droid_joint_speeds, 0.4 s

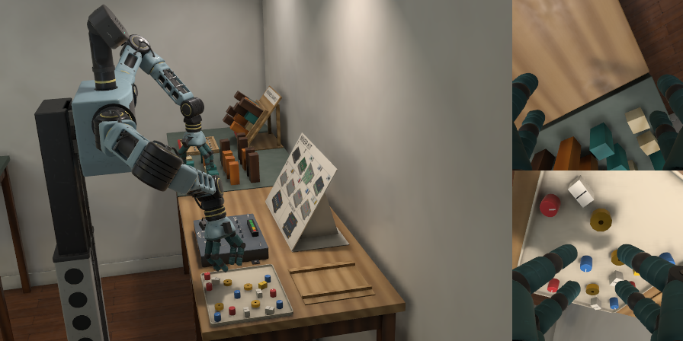R joints 87 72 -126 129 -133 72 -139, 345 -321 81, 15 -26 -95, 87 50 0, 32, tips 19 -24 131, 19 24 131, -19 24 131, -19 -24 131. L joints -19 119 -11 132 91 -49 13, 321 345 157, -2 1 -100, -86 51 2, 99, tips 19 58 131, 19 -58 131, -19 -58 131, -19 57 131. Torso joints 831. Base. Camera 181 -1826 902, 16 93 -34, 98 -18 -4

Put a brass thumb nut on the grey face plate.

[0.00, 0.00, 0.00, -0.01, 0.00, -0.01, 0.00, 0.71, 0.000, 0.000, 0.000, 0.000, 0.000, 0.000, 0.000, 0.000, 0.000, 0.000, 0.000, 0.000, 0.55, -0.94, -0.34, -0.08, -0.40, -0.87, 1.71, 0.12, 0.000, 0.000, 0.000, 0.000, 0.000, 0.000, 0.000, 0.000, 0.000, 0.000, 0.000, 0.000, 0.001, 0.000, 0.000, 0.000]
